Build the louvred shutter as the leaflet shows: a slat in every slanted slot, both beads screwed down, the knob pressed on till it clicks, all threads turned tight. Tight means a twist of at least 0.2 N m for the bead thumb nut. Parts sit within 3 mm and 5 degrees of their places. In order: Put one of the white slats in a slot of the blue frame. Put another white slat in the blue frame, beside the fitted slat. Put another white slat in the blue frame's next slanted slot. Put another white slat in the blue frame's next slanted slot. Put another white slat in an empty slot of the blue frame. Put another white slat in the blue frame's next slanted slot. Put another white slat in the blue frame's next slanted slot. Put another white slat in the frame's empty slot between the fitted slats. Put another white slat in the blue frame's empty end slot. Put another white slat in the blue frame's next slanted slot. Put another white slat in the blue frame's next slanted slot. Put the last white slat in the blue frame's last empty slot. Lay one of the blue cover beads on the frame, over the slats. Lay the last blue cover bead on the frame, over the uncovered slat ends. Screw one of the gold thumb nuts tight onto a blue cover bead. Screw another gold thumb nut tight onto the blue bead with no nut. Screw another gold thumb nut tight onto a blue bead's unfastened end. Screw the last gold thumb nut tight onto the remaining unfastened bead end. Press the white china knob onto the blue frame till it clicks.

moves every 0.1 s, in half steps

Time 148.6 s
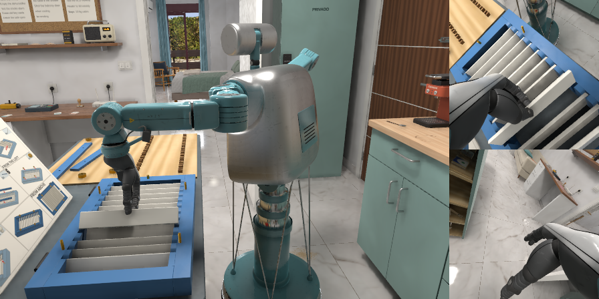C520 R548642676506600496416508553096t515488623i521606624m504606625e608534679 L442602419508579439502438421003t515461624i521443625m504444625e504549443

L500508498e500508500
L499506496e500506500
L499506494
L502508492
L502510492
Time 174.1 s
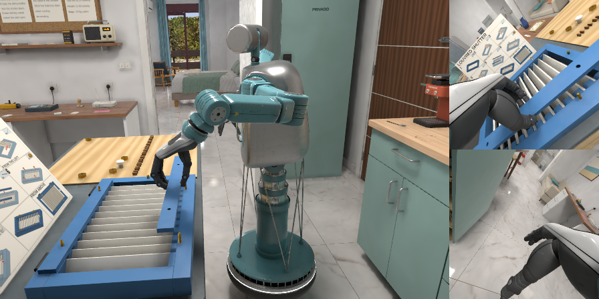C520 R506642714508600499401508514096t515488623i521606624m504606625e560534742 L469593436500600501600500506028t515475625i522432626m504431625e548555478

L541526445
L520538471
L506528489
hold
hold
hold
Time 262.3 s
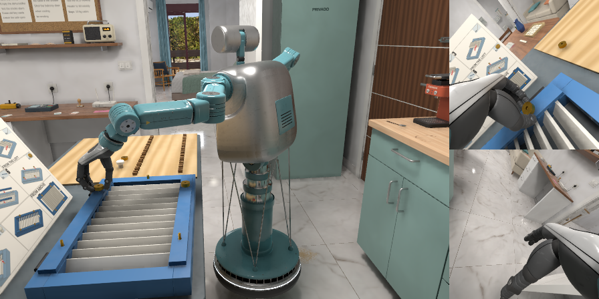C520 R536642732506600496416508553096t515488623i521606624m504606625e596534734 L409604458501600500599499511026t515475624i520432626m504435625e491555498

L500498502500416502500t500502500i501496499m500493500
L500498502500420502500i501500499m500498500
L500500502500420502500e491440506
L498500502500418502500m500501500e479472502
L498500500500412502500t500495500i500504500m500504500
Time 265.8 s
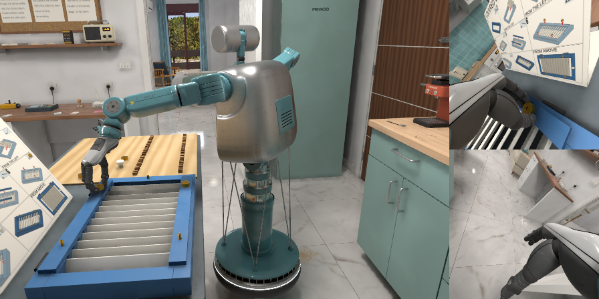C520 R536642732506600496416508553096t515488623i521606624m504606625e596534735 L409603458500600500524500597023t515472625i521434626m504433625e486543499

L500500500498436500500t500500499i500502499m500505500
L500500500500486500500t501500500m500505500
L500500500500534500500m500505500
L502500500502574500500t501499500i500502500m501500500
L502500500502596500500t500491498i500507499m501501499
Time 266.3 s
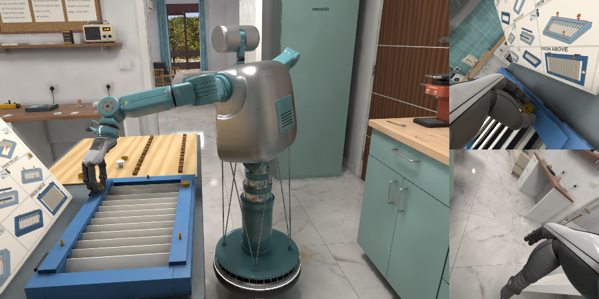C520 R536642732506600496416508553096t515488623i521606624m504606625e596534735 L409603458500600500525500597021t516473625i521435626m504439626e486543499

L500500502500598500500t500484495i499512497m501503498
L500500502500592500500t501480494i499515495m500506497
L500500500502586500500t501482494i499515495
L500498500500584502500
L500498500500584502500
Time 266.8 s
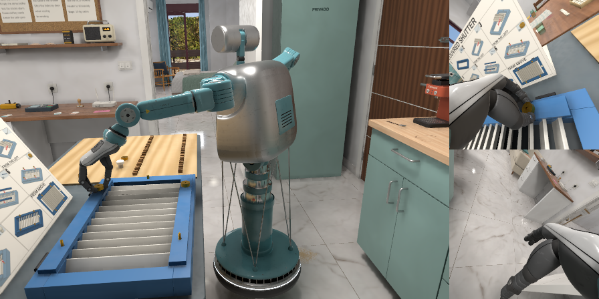C520 R536642732506600496416508553096t515488623i521606624m504606625e596534735 L409603458500600500588500547017t515470624i522436626m504439625e496549499

L500498500500588500500e464562495
L500498500500594498500t501484495i499514496
L500500500498586500500t501492498i499507498m500502499
L500498500498572500500t500501500i500499500m500499500
L500498500498548500500
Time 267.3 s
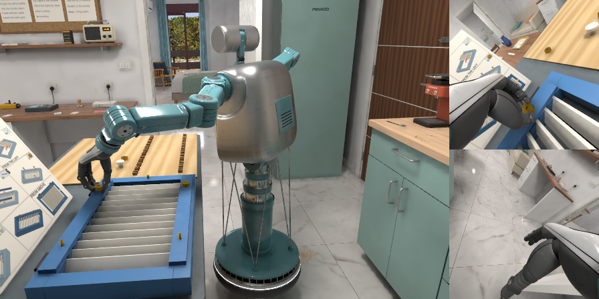C520 R536642732506600496416508553096t515488623i521606624m504606625e596534735 L409603458500600500596500473019t515471624i522435626m503438625e481559499

Lt500501500i500499500m500498500
Lt500501500i500498500m500498500
Lt499502500i500496500m500496500
Lt500506500i500495500m500492500
Lt500505500
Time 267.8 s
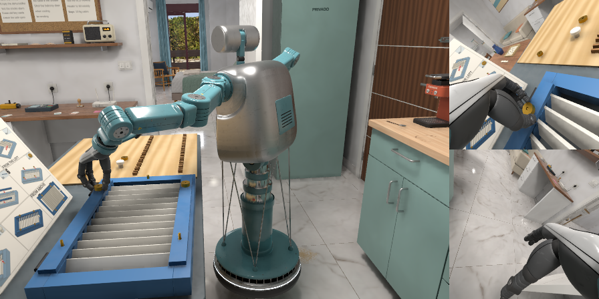C520 R536642732506600496416508553096t515488623i521606624m504606625e596534735 L409603458500600500593500465027t515475624i522431626m503433625e477559499

Lt500503500m501496500
L500500500500494500500i499500499
L500502500500480500500
L502502500500460500500
L502500500500434500500
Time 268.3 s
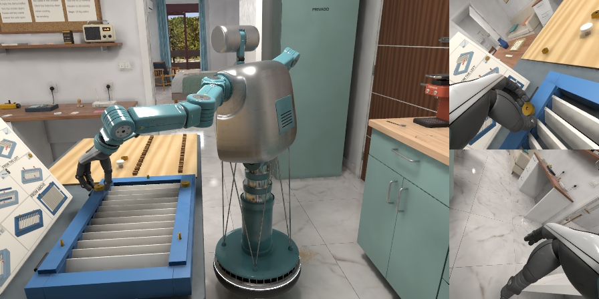C520 R536642732506600496416508553096t515488623i521606624m504606625e596534735 L409604458500600500598499479033t515478624i521430625m504429625e483559499

L500498500500416500500e580466499
L500500502500412502500
L500500502502416502500
L500500502502418502500
L500500500502418502500e493460503
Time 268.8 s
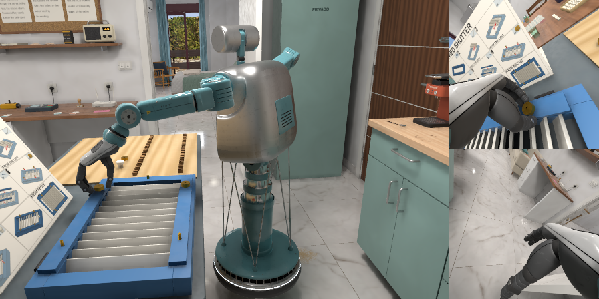C520 R536642732506600496416508553096t515488623i521606624m504606625e596534735 L409604458501600500585499552033t515478624i521429625m504429625e495546499

L498500502500418502500e484484501
L498498500500414502500t500495500i500503500m500504500
L498500498500402500500
L498500500500400500500t500495500i500503500m500504500
L498500500498416500500t500496500i500503500m500505500
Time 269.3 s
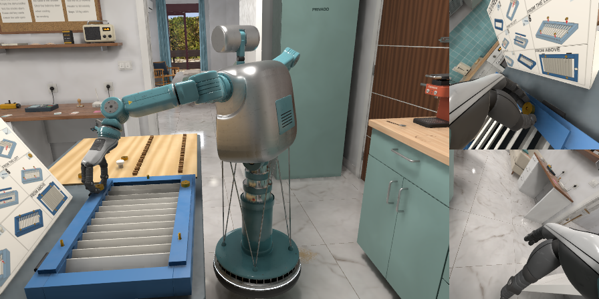C520 R536642732506600496416508553096t515488623i521606624m504606625e596534735 L409603458500600500520500598025t515473624i521432625m504433625e484541499

L500500500498450500500t500496500i500503500
L502500500500500500500t500501500i500503500m500505500
L500500500502546500500i500503500m500505500
L500500500502582500500t500498499i500499500m499500500e566504496
L500500500500598500500t501490498i500503499m500501499
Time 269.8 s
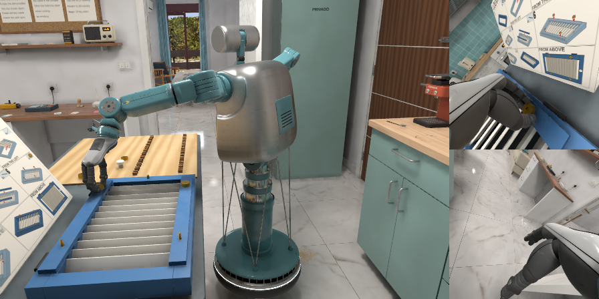C520 R536642732506600496416508553096t515488623i521606624m504606625e596534735 L409603458500600500530500595021t515473624i521435625m504439625e487541499

L500500502500596500500t501485496i500507498m500502498
L500500500500588500500t501483496i500511497m501505498
L500500500500582500500t501482494i499512496m500506497
L500500500500580500500
L498500500500582500500
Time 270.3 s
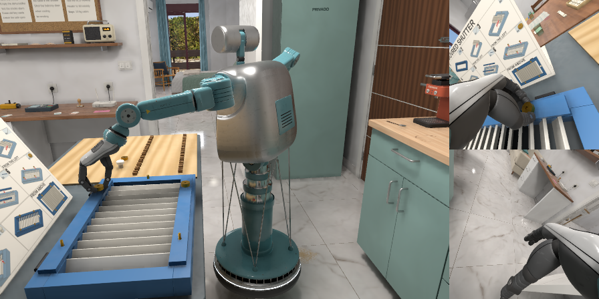C520 R536642732506600496416508553096t515488623i521606624m504606625e596534734 L409604458501600500589499545018t515470624i521435625m504438624e496548499

L498498498500588500500t501483495e466568497
L500500498500592500500t501484495i500510497m501505498
L500500500500584500500t500493498i500505499m500502499
L500498500500568500500t499500500i500499500m500499500
Lt499501500m500499500
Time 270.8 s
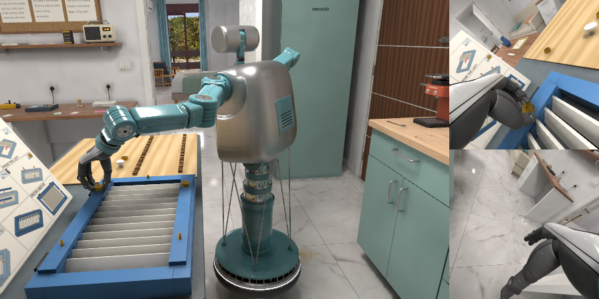C520 R536642732506600496416508553096t515488623i521606624m504606625e596534734 L409604458499600500596501473019t516471624i521434625m503438624e481559499

L500500502498494498500t499501500i500498500m500498500
L500500500498452498500t499501500i500498500m500497500
L502500500500422498500t499503499i500496500m500495500e584474496
L502500502500412500500t500504499i500497500
L502500502500414502500t500503500i500499500m500496500
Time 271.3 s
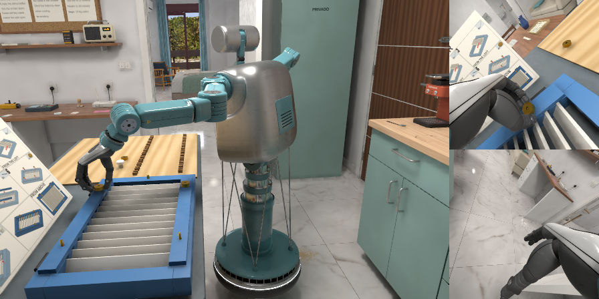C520 R536642732506600496416508553096t515488623i521606624m504606625e596534735 L409603458501600500599499516027t515475624i521430625m503433624e493554498

L500500502500418502500m500497500
L500500500500420500500t500501501i500500501m500497501
L500500500502420500500m501498501e485456505
L498500502502418502500t500499500m501500501e475484501
L498500500500408502500t500495500i500506500m501505500
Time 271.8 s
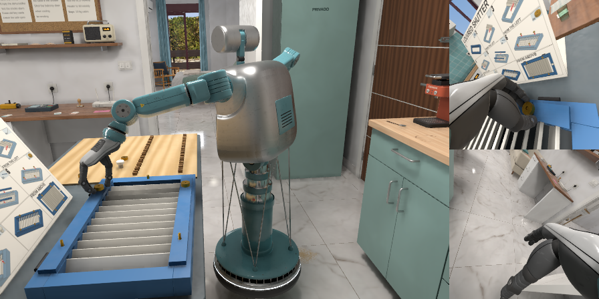C520 R536642732507600496416508553096t515488623i521606624m504606625e596534735 L409603459500600501562499578032t515477624i521430626m504430625e493541500

L498500498498396500500i500507500m500505500
L498500500498404500500t500495500i500507500m500505500
L500500500500426500500t500496500i500502499m500505500
L502500500500470500500t500501500i500501499m500505500e480510500
L502500500500520500500t500501500m500505500
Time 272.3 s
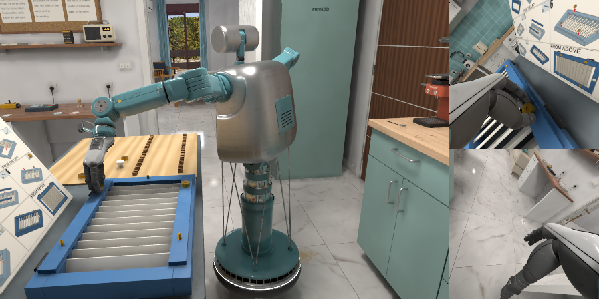C520 R536642732507600496416508553096t515488623i521606624m504606625e596534735 L409603458500600500499500600021t515472625i521435626m504437625e479540500

L500500500500564500500t500498500i500502500m500500499
L500500500500592500500t501489498i500507499m500502499
L500500502500598500500t501483496i499511497m500503498
L500500502500592500500t501484495i499512496
L500500500502586500500t501483495i499513496m500505498
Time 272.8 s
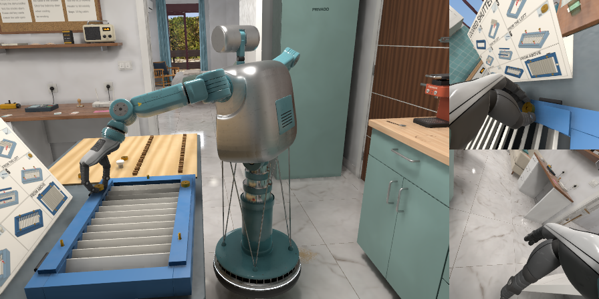C520 R536642732506600496416508553096t515488623i521606624m504606625e596534735 L409604458501600500566500575018t515470624i521436626m504438625e493541499

L500500500502582500500t501482494i499514495m501506498
L500500500500580500500
L500498500498584500500e485576495
L500498500500592500500e452584497
L500500500500592500500t501488496i500509497m500504498
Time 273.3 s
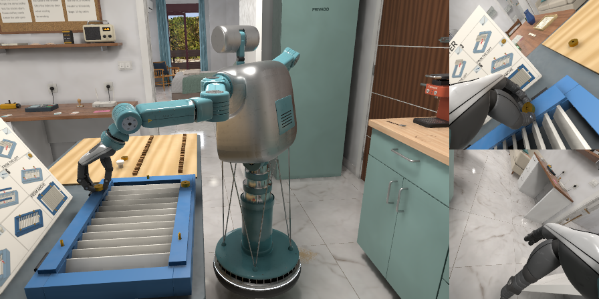C520 R536642732506600496416508553096t515488623i521606624m504606625e596534734 L409604458500600500600500508018t515470624i521436625m504439625e491558498

L500500500500580500500t500497500i500502500m500501500
L500498500498554500500t500501500i500499500m500499500
L500498500498512500500t500501500i499498500m500498500
L502500500498472498500t500501500i500498500m500497500
L502500498498438498500t500501500i500497500m500497500
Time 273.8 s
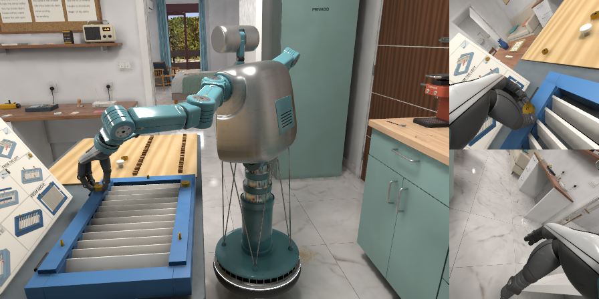C520 R536642732506600496416508553096t515488623i521606624m504606625e596534735 L409603458500600500598500478023t515473625i521434626m504437625e482560499

L502500500500416500500t500505500i500495500m500493500e584470498
L500500502500412502500t500504500
L500500502500416502500m500495500
L500500500500418502500
L500500500502418502500e498462502
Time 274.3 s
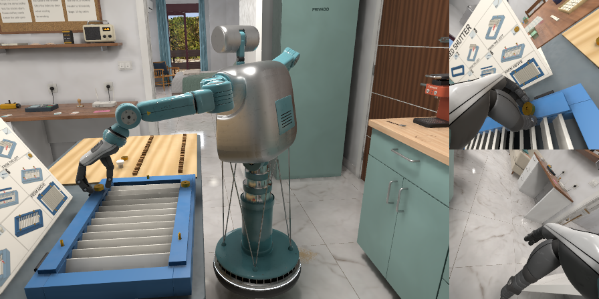C520 R536642732506600496416508553096t515488623i521606624m504606625e596534734 L409604458501600499586500551032t515477625i521429626m504430625e496547499

L500500502502416502500e485482501
L498500500500410502500t500494500i500506500m500504500
L498500500500400500500t500493500m500505500e441486501
L498498500500398500500t500493500i500506500
L500500498498416500500t500494500i500506500m500505500
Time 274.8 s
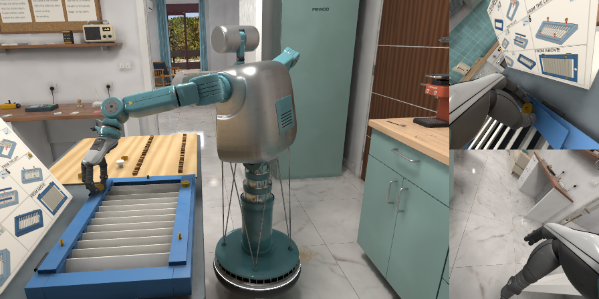C520 R536642732506600496416508553096t515488623i521606624m504606625e596534734 L409603459500600500519500598023t515472625i521434626m504434625e485543499

L500500498498450500500t500500499i500501499m500505500
L500500500500500500500m500505500
L500500500502548498500m500505500
L502500500502582498500t501495499i500503500m500500499
L500500500500598500500t501487498i500508499m500501499e570512497
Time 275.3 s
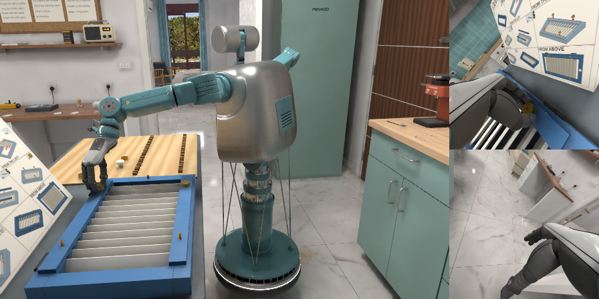C520 R536642732506600496416508553096t515488623i521606624m504606625e596534734 L409603458501600500530499595020t515472624i521434625m504439625e487543499

L500500502500596502500t501480495i499513497m500503498
L500500500500590502500t501479494i499515495m500505498
L500502500500586500500i499516495m501506498
L498500500500584500500
L500500500500586500500
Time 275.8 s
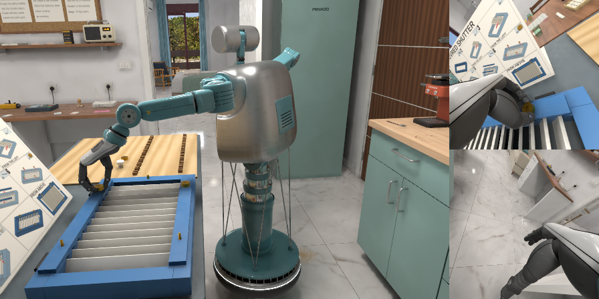C520 R536642732506600496416508553096t515488623i521606624m504606625e596534734 L409603458500600500590500543017t514470624i521436626m504439625e496550499

L500500500500590500500i499515495
L500502500500592500500t502484495i499512496m500504498
L500500500498582500500t501494499i500505499m500502500
L500500500498566500500t500501500i500499500m500499500
L500500500498538500500t500501500
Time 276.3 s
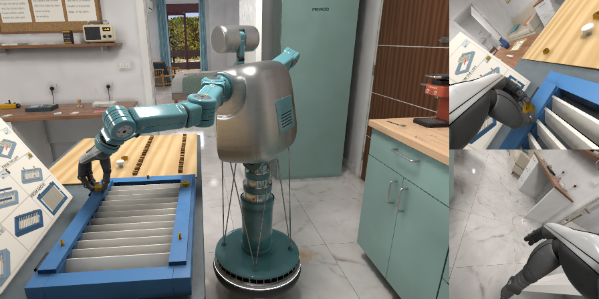C520 R536642732506600496416508553096t515488623i521606624m504606625e596534734 L409603458499600500596501470019t514471625i522435626m504438625e480559499

L500502500500514498500t500501500i500498500m500498500
Lt500501500i500498500m500497500
L500500500t500505500i500495500m500494500
L500500500498500500500t501506500m500491500
Lm500494500
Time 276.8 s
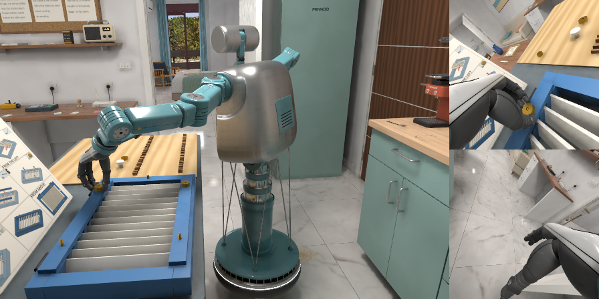C520 R536642732506600496416508553096t515488623i521606624m504606625e596534734 L409603458500600500593500464030t514476625i521430626m504432625e476558499

Lt501502500
L500500500500492500500
L500500500500478500500t500499500
L502502498500456500500
L502500498500430500500
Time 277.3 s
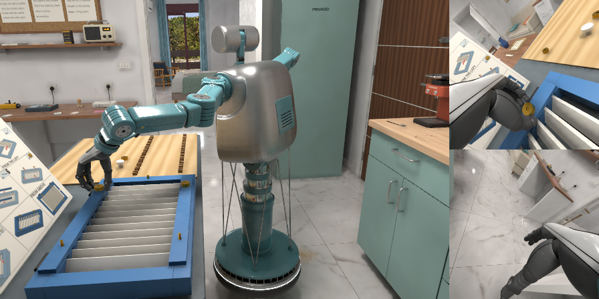C520 R536642732506600496416508553096t515488623i521606624m504606625e596534734 L409604458501600500598499480033t515477625i521429626m504429625e483559498

L500500500500414500500
L500498502500414502500
L500498502500418502500
L500500502502418502500
L500502502502418502500e491458502
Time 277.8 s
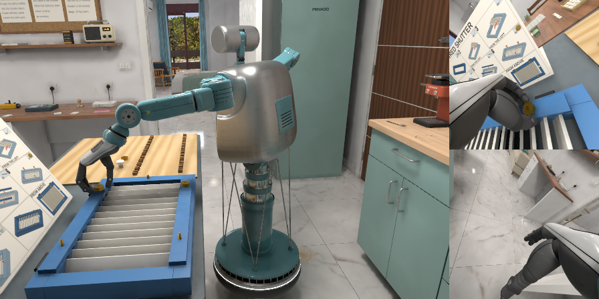C520 R536642732506600496416508553096t515488623i521606624m504606625e596534734 L409604458501600500584499554033t515477625i521429626m504429625e495546499

L498500502500418502500e480480500
L498498500500412502500t500494500i500507500m500505500
L498500500500400500500
L498500500500402500500t500494500i500507500m500505500
L498500500498418500500t500494499i500503499m500505500
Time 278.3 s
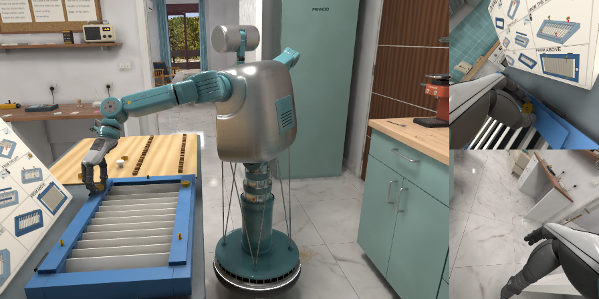C520 R536642732507600496416508553096t515488623i521606624m504606625e596534735 L409604458500600500518500598023t515472625i522434626m504433625e484541499

L502500500500454500500t500499499m500505500
L502500500500506500500m500505500
L500500498500552500500m500505500
L500500500500584500500t501495499i499503499m500500499e566506496
L500500500502598500500t501487497i499507498m500501499
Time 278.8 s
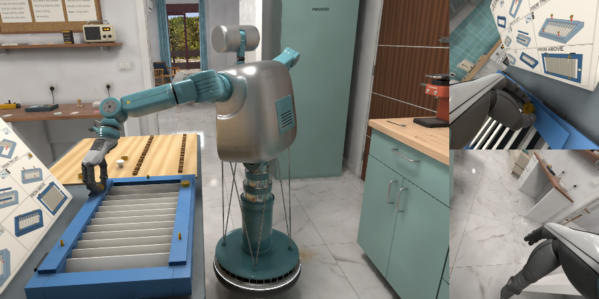C520 R536642732506600496416508553096t515488623i521606624m504606625e596534735 L409604458500600500532500595020t515472624i521435625m504439626e487541499

L500500502502594500500t501480495i499512497m500503498
L500500500500586500500t501480494i500514496m500505498
L500500500500582500500m500506498
L498500500500582500500
L498500500500582500500
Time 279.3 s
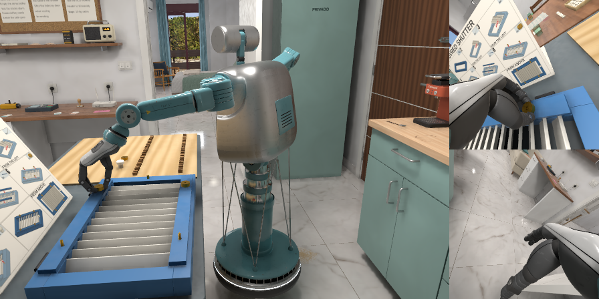C520 R536642732506600496416508553096t515488623i521606624m504606625e596534734 L409604458501600500590499543017t514469624i522436625m504439625e496549499

L500500500500588500500
L500500500500592500500t502484495i499512496m500504498
L500500500500584500500t501493498i499505498m500502499
L500500502500566500500t500501500i500499500m500499500
L500500502498528500500t500501500i500499500
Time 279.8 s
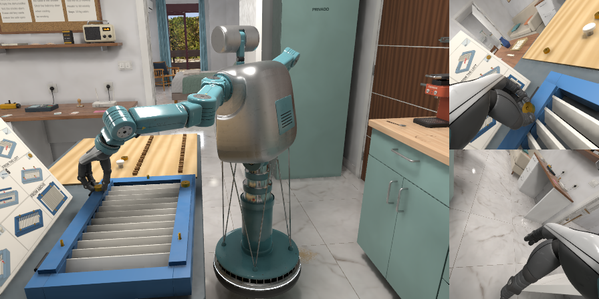C520 R536642732506600496416508553096t515488623i521606624m504606625e596534734 L409604458500600501596501472018t514471624i522435625m504439625e480559499

L500500502498488498500t500501500i500498500m500498500
L502500498498450498500t500501500i500497500m500497500
L502500498500422500500t500504500i500495500m500494500
L502500502500412500500t501506500m500493500
L500498502500414502500t501504500i499497500m500494500
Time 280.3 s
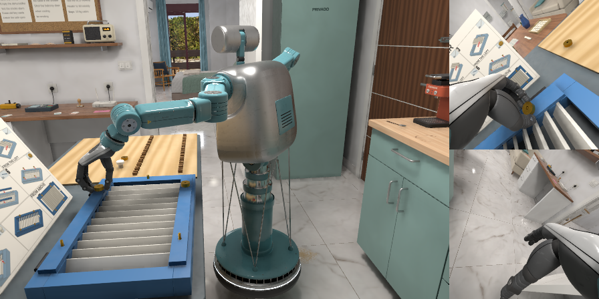C520 R536642732506600496416508553096t515488623i521606624m504606625e596534734 L409604458501600500598499518029t514475624i522430625m504433625e493554498

L500500502500418502500
L500500500500418502500
L498500502500418502500e483454505
L498500502502418502500t500498500i500502500m500501500e473482501
L498500500502408500500t500494500i500505500m500504500
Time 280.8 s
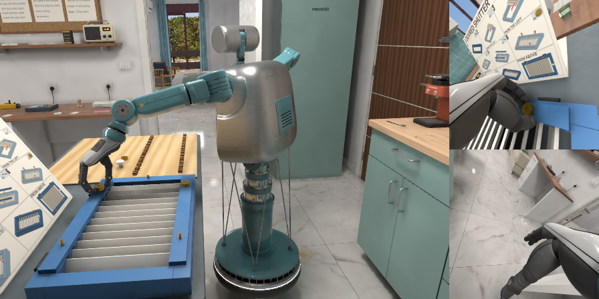C520 R536642732506600496416508553096t515488623i521606624m504606625e596534735 L409604459500600500561500580032t515477624i521429625m504429625e492541500

L500500498500396500500
L498500500498406500500t500495500i500505500m500504500
L500500500498430500500t500496500i500505500m500504500
L500500500500476500500t501500500i500505500m500504500
L500500500500524500500i500501500m500504500e523504496
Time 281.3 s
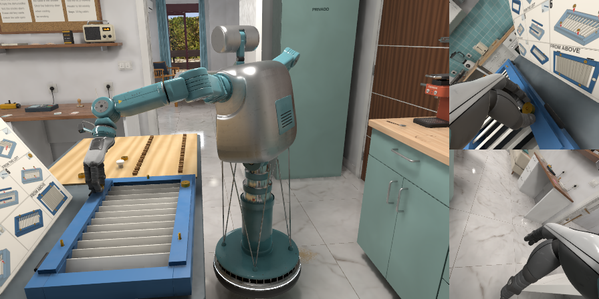C520 R536642732507600496416508553096t515488623i521606624m504606625e596534735 L409604458500600500500500600021t514472625i521435626m504436625e479539500

L500500500500566500500m500504500
L500500500502594500500m500504500
L502500500502598500500t500496499i500504499m501500500
L500500500500590500500t501489498i500509498m501501499
L500500502500584500500t501482495i499514496m501503498
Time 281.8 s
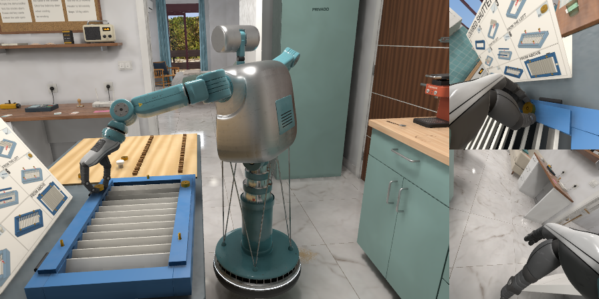C520 R536642732506600496416508553096t515488623i521606624m504606625e596534735 L409604458501600500567499574020t515471624i521435626m504438625e493541499

L500500502500582500500t502480494i499516495m500506497
L500500500500582502500i499516495
L500498500500586500500e479580494
L500498500500592500500e448580496
L500500500500592500500t501488497i499510497m500503499
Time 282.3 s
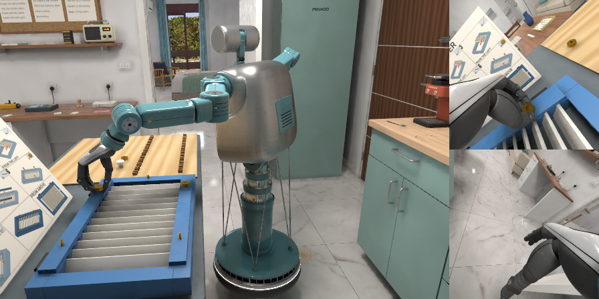C520 R536642732506600496416508553096t515488623i521606624m504606625e596534735 L409604458500600500600500506017t515470624i522436626m504439624e491558498

L500500500498578500500t500498500i500501500m500501500
L500500502498550500500t500501500i500499500m500499500
L500500502498508498500t500501500i500498500m500498500
L502500500498468498500t500501500i500498500m500497500
L502500498498434498500t500501500i500497500m500497500
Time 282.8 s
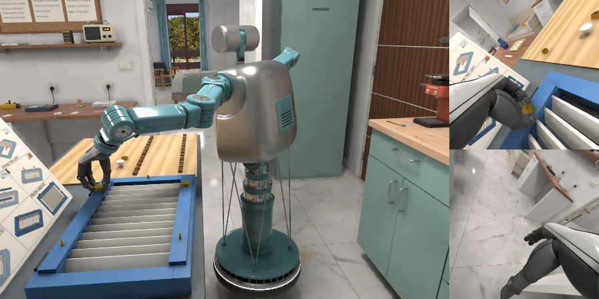C520 R536642732506600496416508553096t515488623i521606624m504606625e596534735 L409604458501600500598499479022t514473625i522434626m504437625e483560499

L502500498500414500500t500505499i500494499m500493500e580470497
L500500500500412502500i500496499m500493500
L500500502500416502500t501503500
L500500502500418502500
L500500502500418502500i499500500e497460504
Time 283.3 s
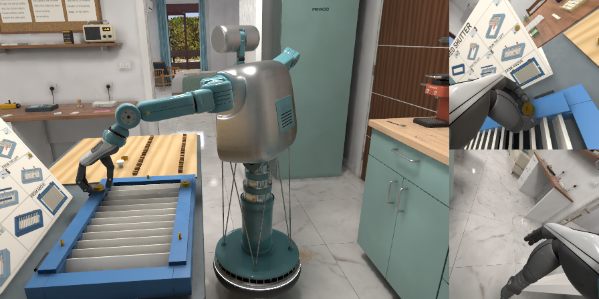C520 R536642732506600496416508553096t515488623i521606624m504606625e596534735 L409604458501600500585499553033t515477624i522429625m504430625e496547499

L500500502500416502500e484484501
L498498500500410502500t500494500i500504500m500504501
L498498498500398502500
L498500498500400500500t500494500i500504500m500504500
L498500500500418500500t500495500i500504500m500506500
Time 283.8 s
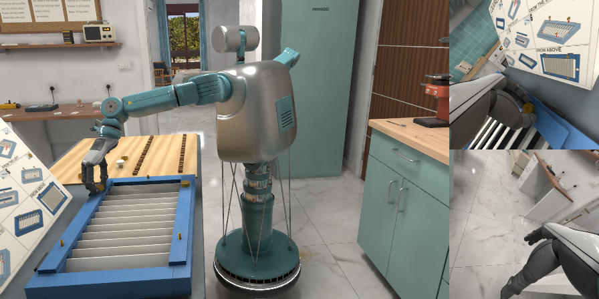C520 R536642732506600496416508553096t515488623i521606624m504606625e596534735 L409603458500600500518500598024t515472625i521433625m504433626e484543499

L500500500500456500500t500500499i500504500m500506500
L502500500500506500500t501500499i500504500
L502502498500550500500i500499500m500506500e544504496
L500502500500584498500t501495499i500501499m501501499
L500500502502598500500t500487497i499506498m501502498
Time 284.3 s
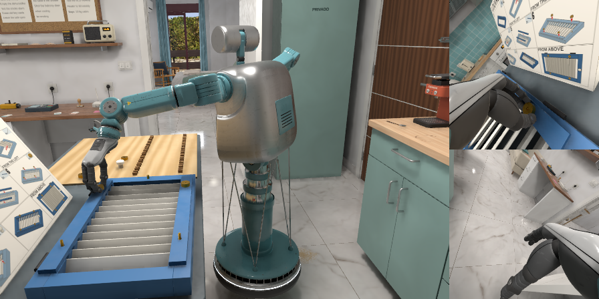C520 R536642732506600496416508553096t515488623i521606624m504606625e596534734 L409604458501600500532500595020t516473624i521434625m504440626e488543499

L500500502502596500500t501480495i499512497m501503498
L500498500500590500500t501481494i499514496m500505497
L498498500500586500500m500506498
L498500500500584502500
L500498500500586502500
